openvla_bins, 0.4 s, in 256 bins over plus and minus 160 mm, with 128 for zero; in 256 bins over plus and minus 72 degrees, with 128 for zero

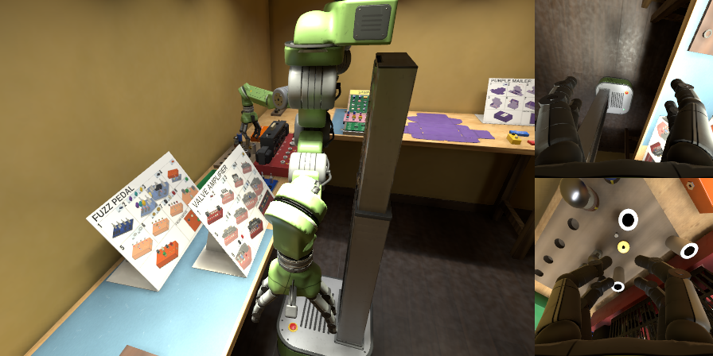R -92 -237 1605, 7 87 49, 86 -30 42, 31, tips 18 -23 146, 18 23 147, -18 23 147, -18 -23 147. L 54 269 555, 4 86 51, -98 -6 17, 126, tips 18 74 147, 18 -74 147, -18 -74 147, -18 74 147. Base. Camera 722, -4 -86 -51

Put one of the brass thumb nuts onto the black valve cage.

128 133 131 128 128 128 63 128 128 128 128 128 128 128 128 128 128 128 128 128 128 128 128 128 128 255 128 128 128 128 128 128 128 128 128 128 128 128 128 128 128
